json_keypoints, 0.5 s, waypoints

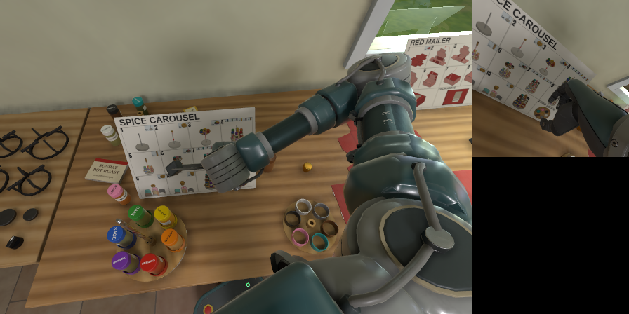R 399 -146 202, 1 0 -100, 90 -44 1, 24, tips 15 20 125, 16 74 125, 7 43 74, -10 40 66, -21 39 60. Base. Head -29 57. Camera 115 -36 743, 47 -26 -84, -48 -88 0
{"arm": {"points": [397.9, -146.1, 322.2, 379.0, -136.4, 202.1, 418.4, -155.6, 202.3], "thumb": [15.0, 19.5, 124.5], "index": [15.5, 73.5, 125.0], "middle": [6.6, 43.2, 74.0], "ring": [-9.6, 40.1, 66.2], "little": [-21.4, 39.4, 60.0]}, "base": [0.0, 0.0, 0.000], "head": [-0.500, 1.001]}

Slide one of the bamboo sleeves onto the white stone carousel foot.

{"arm": {"points": [397.9, -146.4, 322.1, 379.0, -136.6, 202.0, 418.5, -155.8, 202.2], "thumb": [15.3, 20.1, 124.8], "index": [15.6, 73.7, 125.4], "middle": [6.6, 43.0, 73.2], "ring": [-9.7, 40.1, 65.7], "little": [-21.0, 38.6, 59.7]}, "base": [4.8, -112.5, -0.115]}
